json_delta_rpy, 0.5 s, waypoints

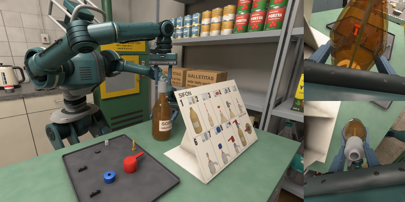R 532 -8 266, 1 0 -100, -98 -20 -1, 43. L 533 -12 98, 4 -97 -25, -100 -4 -1, 92. Base. Camera 783 -618 382, -43 86 -29, 89 45 1

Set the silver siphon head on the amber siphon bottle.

{"right": {"position": {"x": -0.6, "y": -0.4, "z": -13.3}, "rotation": {"roll": 0.1, "pitch": -0.1, "yaw": -11.5}, "grip": 0.30}, "left": {"position": {"x": 0.1, "y": 0.0, "z": 0.1}, "grip": 0.75}, "base": {"forward": -0.3, "left": -0.1, "turn_left": 0.0}}
